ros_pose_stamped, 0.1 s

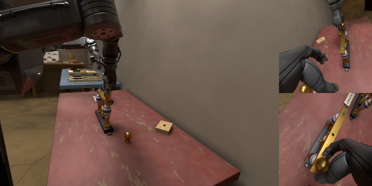R 414 -8 192, -4 -53 -85, 5 85 -53, 44, tips 13 11 104, 20 67 106, 5 67 106, -8 34 56, -18 33 50. L 370 352 277, -22 -20 -95, -66 75 -1, 58, tips 12 -4 104, 20 -74 105, 5 -74 105, -8 -34 56, -18 -33 50. Camera 336 -674 386, 33 91 -27, 94 -32 7
right_pose: {position: {x: 0.4137, y: -0.0079, z: 0.1922}, orientation: {x: -0.028, y: -0.961, z: 0.274, w: 0.010}}
right_gripper: {position: 0.0437}
right_thumb: {thumb_x: 0.0132, thumb_y: 0.0110, thumb_z: 0.1045}
right_index: {index_x: 0.0199, index_y: 0.0672, index_z: 0.1056}
right_middle: {middle_x: 0.0051, middle_y: 0.0674, middle_z: 0.1056}
right_ring: {ring_x: -0.0083, ring_y: 0.0335, ring_z: 0.0557}
right_little: {little_x: -0.0181, little_y: 0.0329, little_z: 0.0500}
left_pose: {position: {x: 0.3698, y: 0.3517, z: 0.2769}, orientation: {x: 0.351, y: -0.924, z: 0.056, w: 0.141}}
left_gripper: {position: 0.0579}
left_thumb: {thumb_x: 0.0124, thumb_y: -0.0039, thumb_z: 0.1041}
left_index: {index_x: 0.0195, index_y: -0.0743, index_z: 0.1055}
left_middle: {middle_x: 0.0049, middle_y: -0.0745, middle_z: 0.1050}
left_ring: {ring_x: -0.0083, ring_y: -0.0337, ring_z: 0.0555}
left_little: {little_x: -0.0179, little_y: -0.0330, little_z: 0.0503}

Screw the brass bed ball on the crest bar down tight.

right_pose: {position: {x: 0.4119, y: -0.0090, z: 0.1922}, orientation: {x: 0.254, y: -0.927, z: 0.265, w: -0.070}}
right_gripper: {position: 0.0438}
right_thumb: {thumb_x: 0.0132, thumb_y: 0.0106, thumb_z: 0.1045}
right_index: {index_x: 0.0199, index_y: 0.0670, index_z: 0.1056}
right_middle: {middle_x: 0.0051, middle_y: 0.0675, middle_z: 0.1055}
right_little: {little_x: -0.0178, little_y: 0.0326, little_z: 0.0497}
left_pose: {position: {x: 0.3697, y: 0.3516, z: 0.2769}, orientation: {x: 0.351, y: -0.924, z: 0.056, w: 0.141}}
left_gripper: {position: 0.0583}
left_thumb: {thumb_x: 0.0126, thumb_y: -0.0039, thumb_z: 0.1041}
left_index: {index_x: 0.0195, index_y: -0.0741, index_z: 0.1055}
left_middle: {middle_x: 0.0043, middle_y: -0.0740, middle_z: 0.1052}
left_ring: {ring_x: -0.0084, ring_y: -0.0338, ring_z: 0.0548}
left_little: {little_x: -0.0175, little_y: -0.0322, little_z: 0.0504}
